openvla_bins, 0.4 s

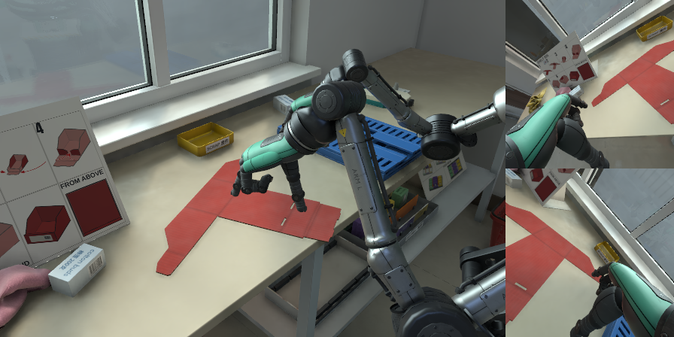R 126 -75 1086, 0 86 51, -93 -19 32, 72, tips 15 -12 123, 16 105 124, 6 44 75, -9 40 68, -22 38 62. L 24 49 722, 0 86 51, 93 19 -32, 72, tips 15 12 123, 15 -105 124, 6 -44 75, -10 -40 66, -21 -39 60. Base. Camera 1410, 0 -86 -51

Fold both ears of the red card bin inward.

122 125 134 128 128 128 171 128 134 130 128 121 129 128 128 126 128 128 127 129 129 126 118 132 134 128 128 128 180 128 126 129 128 130 128 128 128 128 128 128 128 128 128 128 128 128 128
